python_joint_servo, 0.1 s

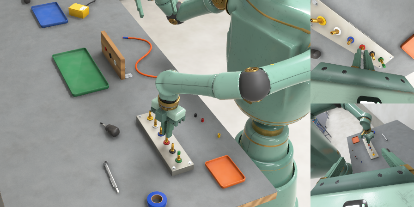R joints 9 49 49 128 -103 128 -72, 304 -329 343, 32 82 -48, 94 -35 2, 110. L joints 99 0 -114 77 -104 79 64, 470 -39 73, 1 0 -100, -20 98 0, 9. Torso joints 353. Camera 1263 976 1238, -46 -63 -63, -81 58 1
right.servo_j([0.157, 0.858, 0.853, 2.227, -1.796, 2.236, -1.265])
right.gripper.move(0.110)
left.servo_j([1.732, -0.006, -1.988, 1.344, -1.815, 1.387, 1.114])
left.gripper.move(0.009)
torso.move(0.353)

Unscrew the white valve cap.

right.servo_j([0.156, 0.857, 0.855, 2.227, -1.796, 2.237, -1.266])
left.servo_j([1.713, 0.003, -1.958, 1.342, -1.845, 1.416, 1.582])
left.gripper.move(0.008)
